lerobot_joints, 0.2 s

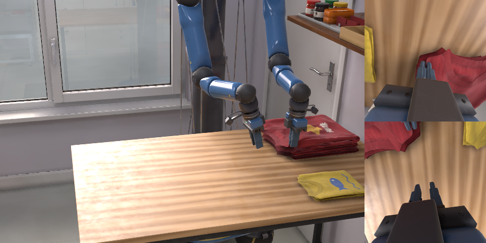R joints -4 19 84 16 -99 -76, 557 -125 95, 4 28 -96, 99 -12 1, 24. L joints -19 30 64 1 -96 -78, 571 39 71, -5 0 -100, -99 12 5, 4. Torso joints 765. Base. Camera 2070 -1130 944, -84 38 -39, 41 91 1
{"right_j1.pos": -3.6, "right_j2.pos": 18.6, "right_j3.pos": 83.9, "right_j4.pos": 16.0, "right_j5.pos": -98.7, "right_j6.pos": -76.3, "right_grip.pos": 26, "left_j1.pos": -19.4, "left_j2.pos": 29.7, "left_j3.pos": 63.6, "left_j4.pos": 0.9, "left_j5.pos": -95.8, "left_j6.pos": -77.6, "left_grip.pos": 4, "t1.pos": 765.1, "forward.pos": 0.0, "left.pos": 0.0, "turn_left.pos": 0.0}

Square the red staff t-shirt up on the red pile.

{"right_j1.pos": -3.6, "right_j2.pos": 18.7, "right_j3.pos": 83.7, "right_j4.pos": 16.0, "right_j5.pos": -98.6, "right_j6.pos": -76.4, "right_grip.pos": 26, "left_j1.pos": -19.4, "left_j2.pos": 29.8, "left_j3.pos": 63.2, "left_j4.pos": 1.0, "left_j5.pos": -95.5, "left_j6.pos": -77.7, "left_grip.pos": 0, "t1.pos": 765.1, "forward.pos": 0.0, "left.pos": 0.1, "turn_left.pos": 0.0}
